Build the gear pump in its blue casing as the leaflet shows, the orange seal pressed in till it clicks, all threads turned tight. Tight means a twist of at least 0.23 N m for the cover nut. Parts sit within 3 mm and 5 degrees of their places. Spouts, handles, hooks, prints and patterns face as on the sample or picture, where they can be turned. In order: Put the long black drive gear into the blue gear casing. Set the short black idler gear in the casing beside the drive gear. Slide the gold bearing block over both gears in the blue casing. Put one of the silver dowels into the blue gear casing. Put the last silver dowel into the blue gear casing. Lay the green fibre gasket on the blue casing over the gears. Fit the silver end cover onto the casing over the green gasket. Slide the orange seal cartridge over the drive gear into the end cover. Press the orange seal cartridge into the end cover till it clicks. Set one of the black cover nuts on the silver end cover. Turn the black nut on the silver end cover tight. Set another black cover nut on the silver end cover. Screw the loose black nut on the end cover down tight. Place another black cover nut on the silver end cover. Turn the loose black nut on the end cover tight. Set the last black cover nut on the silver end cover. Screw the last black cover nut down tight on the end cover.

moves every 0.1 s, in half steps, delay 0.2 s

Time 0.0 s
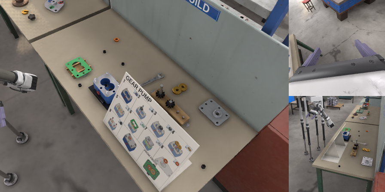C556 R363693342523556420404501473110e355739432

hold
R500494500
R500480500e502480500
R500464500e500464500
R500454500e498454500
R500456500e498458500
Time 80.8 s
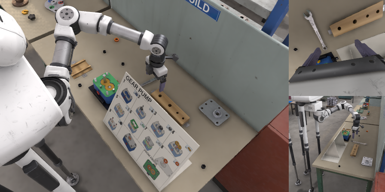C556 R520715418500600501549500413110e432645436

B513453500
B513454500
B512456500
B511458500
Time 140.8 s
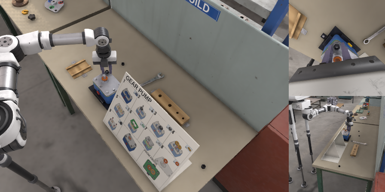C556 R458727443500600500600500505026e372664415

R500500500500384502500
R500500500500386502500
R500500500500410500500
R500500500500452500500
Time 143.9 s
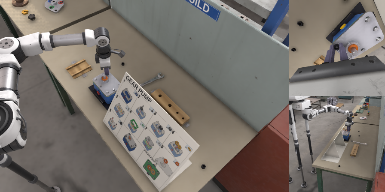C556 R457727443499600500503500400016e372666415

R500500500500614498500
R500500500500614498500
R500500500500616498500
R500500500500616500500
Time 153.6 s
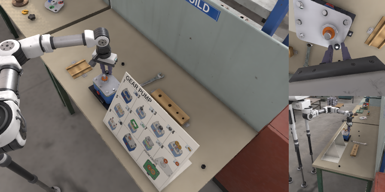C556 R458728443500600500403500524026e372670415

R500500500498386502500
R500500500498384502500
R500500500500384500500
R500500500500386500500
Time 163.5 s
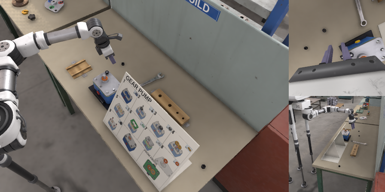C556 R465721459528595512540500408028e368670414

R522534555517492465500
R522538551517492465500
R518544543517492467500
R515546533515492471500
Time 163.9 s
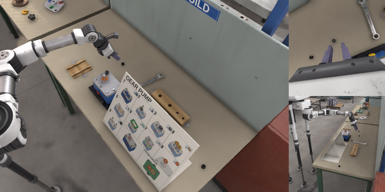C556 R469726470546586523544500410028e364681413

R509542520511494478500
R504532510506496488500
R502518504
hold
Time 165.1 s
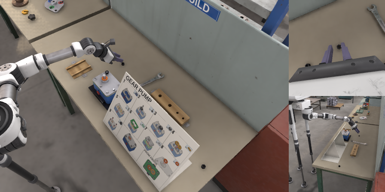C556 R472738477561571535549500413028e360696408

R516546507
R508542502
R502528502
R500514500
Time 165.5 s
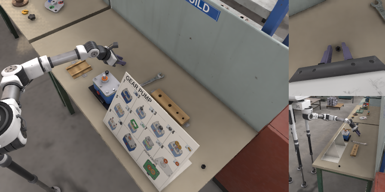C556 R476744479561571535549500413032e364699409

hold
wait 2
R500500500500500500480
hold
hold
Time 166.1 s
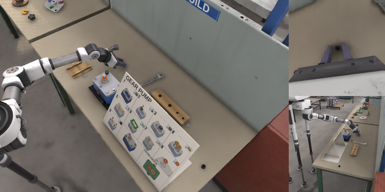C556 R476748479561571535549500413032e365701408

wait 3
R500500500500500500495
hold
hold
R500486500
R500470498500502500500
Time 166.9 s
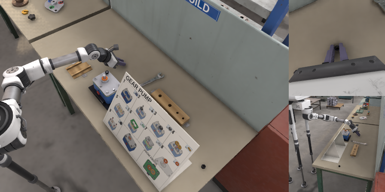C556 R476748479561571535549500413016e365701408

R498442494
R494422488500506500500
R487404473500510500500
R484402455500512500500
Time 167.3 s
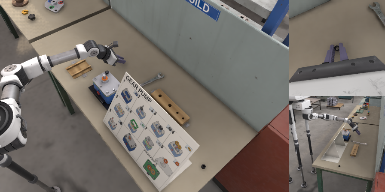C556 R476740478562571534548500413016e364698409

R477406437500514500500
R473418421500516500500
R468434409498516500500
R466448401498514500500
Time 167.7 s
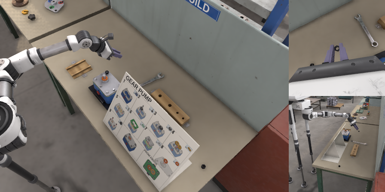C556 R472721468564571529541501409016e357690409

R464462394498514500500
R464472390500516500500
R467484387500516500500
R469496385498516500500
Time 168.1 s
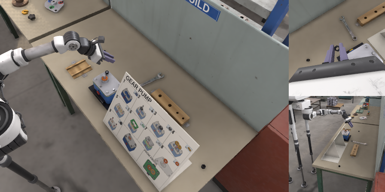C556 R465711448567571522531500405016e345685403

R471510383498516500500
R473522387498516500500
R476536401498512500500
R483546421498510500500
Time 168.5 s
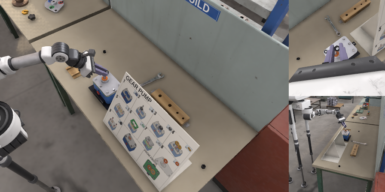C556 R460710428569571516522500403016e334686395

R490544452
R495536478
R498520494
R500508498
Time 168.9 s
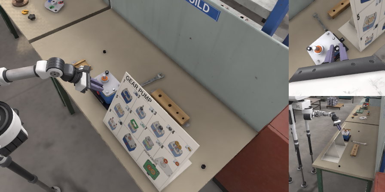C556 R456719411570571511516500401016e328692387

hold
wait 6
R508504502
R514506505502500500500
R520510505
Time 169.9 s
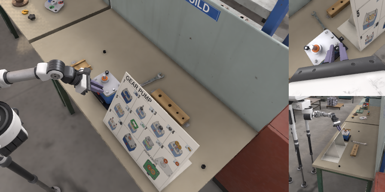C556 R456721410570571511515500401016e327693387

R522510505
R522512505
R518512505
R512514504
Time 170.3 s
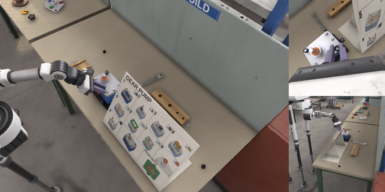C556 R459722411570571511515501401016e330694390

R504512502
R500508500
hold
hold
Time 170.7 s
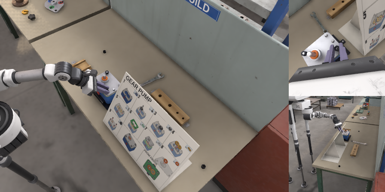C556 R462725412570571511515501401016e333696391

R500502500500500502511
hold
hold
hold
R500500502
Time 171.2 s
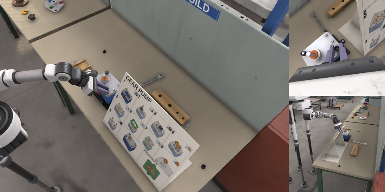C556 R462725412569571511515501401016e333696391

hold
R500500500500500508500
R498500500495502520500
R498500500493502530500
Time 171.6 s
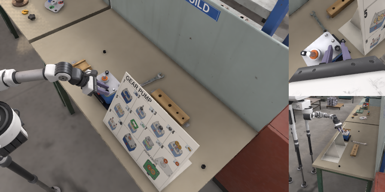C556 R462725412569571511515501401027e333696391

R496500500493500534500
R496502500493500536500
R496502500493502534500
R498504500493502534500
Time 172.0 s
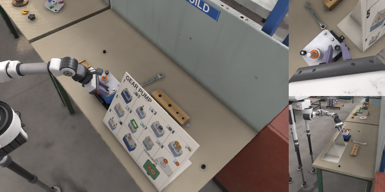C556 R461725412556583508515499401027e339686399

R498504500493500534500
R498506500493500536500
R496508500493502536500
R496506500489480530500
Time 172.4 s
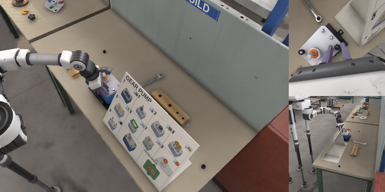C556 R461726412534594503515497401027e351674407

R498502500487444521500e535480513
R498500500487414515500
R500500500490404512500
R500500500492402512500
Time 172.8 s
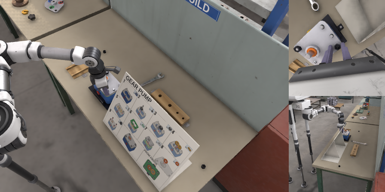C556 R460727412514599498532494405027e362667412

R500500500494400512500e524484507
R500500500494400512500
R498502500496400512500
R498502500498402512500
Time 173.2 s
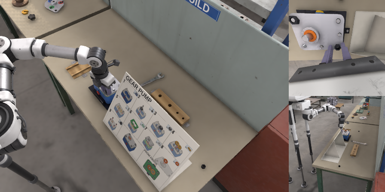C556 R460727412507600500585494447027e366663413

R500498500500402508500
R500500500500400504500
R500500500500400502500
R500500500500422500500
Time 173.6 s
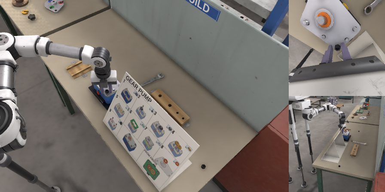C556 R460727412500600500599500514027e370659414

R500500500500460500500
R500500500500488500500
hold
hold
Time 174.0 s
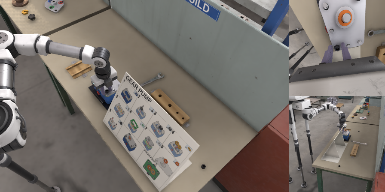C556 R460727412500600500578500562027e371657414

hold
R502498498500500500485
R504498496500508500500
R504498496500544500500
R502498498500582498500
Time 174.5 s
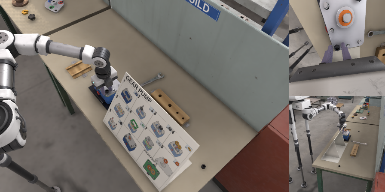C556 R460727412500600500578500563027e371657414

R500500500500604496500e492520500
R500498500500608494500
R502498500502608492500
R502498500502608488500
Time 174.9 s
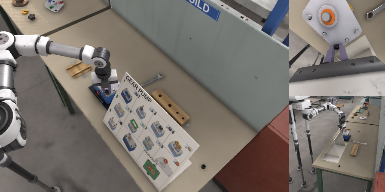C556 R461727412500600500598500520016e371659414

R502498500505610484500
R502498500507610482500
R502498500509608482500
R502498500511608484500
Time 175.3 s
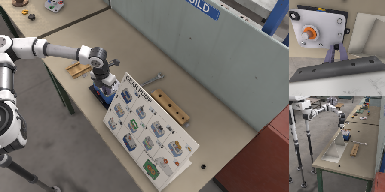C556 R461727412507600500579494439017e367663413

R502498500513608485500
R502498500515608487500
R502500500514608495500
R502500500518608503500
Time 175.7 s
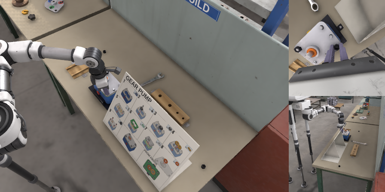C556 R461727412515599499524496403017e362667412

R500500500518608507500
R500500500518608509500
R500500500516608509500
R500500500514608511500
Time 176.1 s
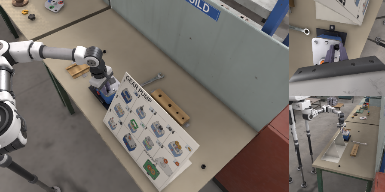C556 R461727412512599498442505418017e363668412

R500500500510610510500
R500500500508610508500
R500500500506610506500
R500500500504608504500
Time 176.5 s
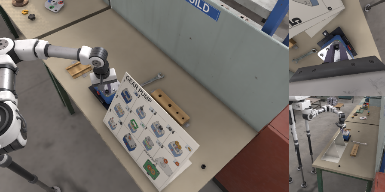C556 R461727412504600499402503482017e368666414

R502500500502608502500
R502500500502610502500
R502500500502610500500
R502500500502602500500
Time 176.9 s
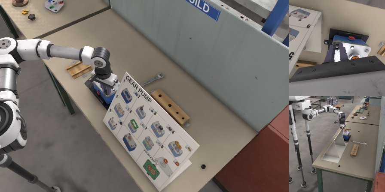C556 R460727412500600499416501555016e370666415

R502500500500566500500
R502500500500528498500
hold
hold
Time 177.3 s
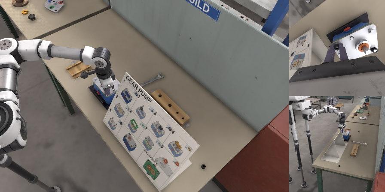C556 R460727412499600500460500592016e371667415

R502500500500498500510
hold
hold
hold
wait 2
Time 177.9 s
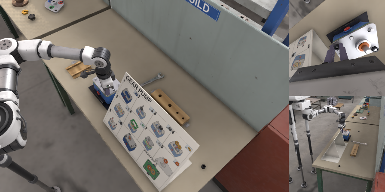C556 R461727412500600500461500592022e371667415

R500500500500492500500e500506500
R500500500500456500500e500504500
R500500500500414500500
R498500500500390500500
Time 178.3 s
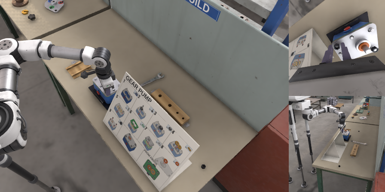C556 R461727412500600500457500590026e371668415

R498502500500386500500
R500500500498386498500e494502500
R500500500496386496500
R500500500494386494500
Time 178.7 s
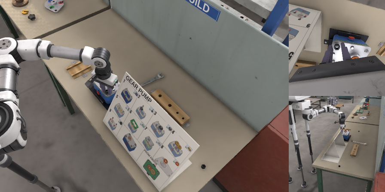C556 R461727412500600500407500536026e370666415

R500502500492386492500
R502498500492386490500
R500498500490386490500
R500500500486386489500
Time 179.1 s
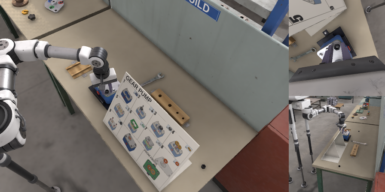C556 R461727412506600499409505458026e367667414

R500500500482386489500
R500500500482386493500
R500500500482386497500
R500500500484386505500
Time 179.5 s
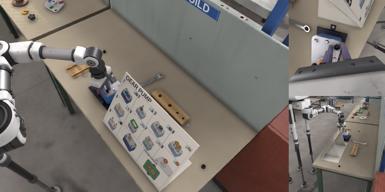C556 R461727412515599498468503405026e362669412

R500500500484386511500
R500500500485388513500e526486507
R500500500487388513500
R500500500491386514500
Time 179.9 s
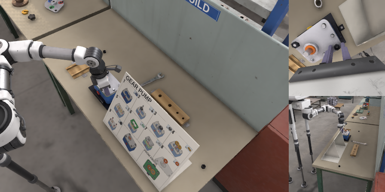C556 R461727412513599499546493411026e362667412

R500498500493384516500
R498500500495386514500
R500502500498386512500
R500500500500386508500
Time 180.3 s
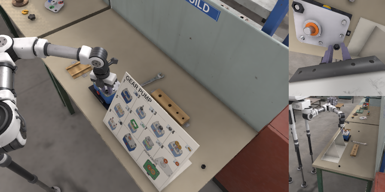C556 R461727412504600499596496472026e368663414

R500500500500386504500e508490500
R500500500500386500500
R500500500500392500500
R500500500500430500500
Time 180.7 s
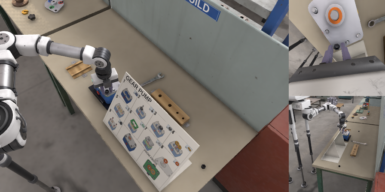C556 R461727412500600500592500540026e371658414

R500500500500472500500
hold
hold
R500500500500500500486
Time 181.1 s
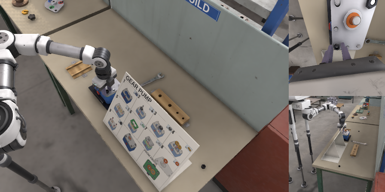C556 R461727412500600500560500580026e371657414

hold
hold
hold
R500500500500508500500
R500500500500544500496
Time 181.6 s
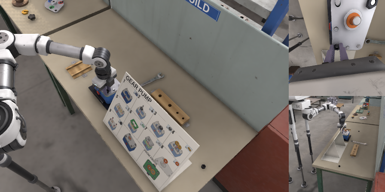C556 R461727412500600500560500580017e371657414

R500500500500586500500
R500500500500610500500
R500500500500614498500
R502500500500614494500
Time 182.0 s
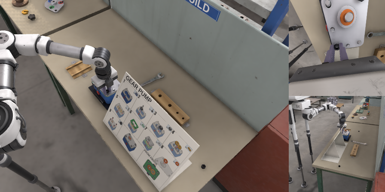C556 R461727412500600500581500559016e371658414

R502500500502614490500
R502500500503614486500e474532497
R502500500505614484500
R502500500507614484500
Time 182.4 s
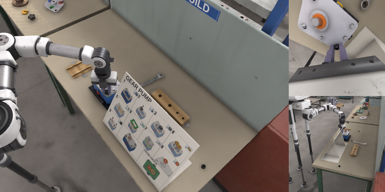C556 R461727412501600500600499493016e370661414

R502500500509614482505
R502500500511614482500
R502500500515614485500
R502500500516614491500
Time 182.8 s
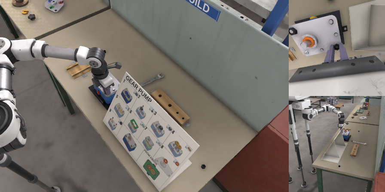C556 R461727412510599499556494417017e364666413

R502500500516614497500
R500500500516614503500
R500500500518614507500
R500500500518614509500e526492507
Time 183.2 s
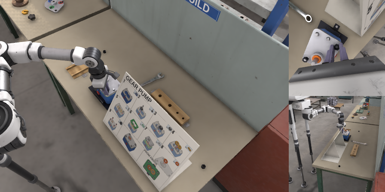C556 R461727412516599498479501402016e361669412

R500500500516614511500
R500500500512614510500
R500500500510614508500
R500500500508614506500
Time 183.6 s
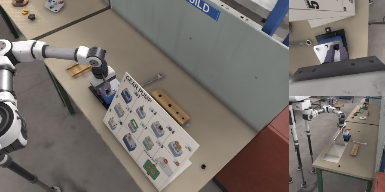C556 R461727412508600498415506447017e366668413

R500500500506614506500
R500500500504614504500
R502500500502616502500
R502500500500616500500
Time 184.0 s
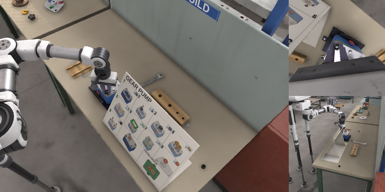C556 R461727412501600500403501525016e370667414

R502500500500608500500
R502500500500570500500
hold
hold
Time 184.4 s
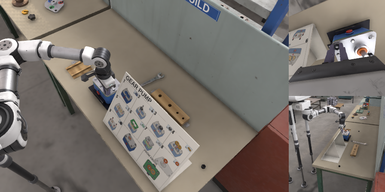C556 R461727412500600500442500582016e371668415

hold
R502500500500500498510
hold
hold
hold
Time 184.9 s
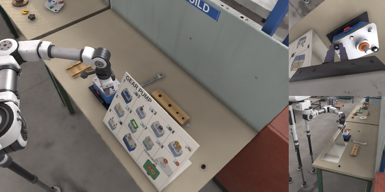C556 R460727412500600500461500592016e370668415

hold
hold
R498500500500476500500
R500500500500432502500
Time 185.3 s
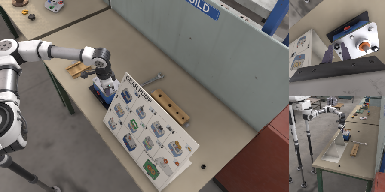C556 R461727412500600500461500592026e371668415

R500500500500398502500
R500500500500388500500
R500500500498386498500
R500500500498386498500
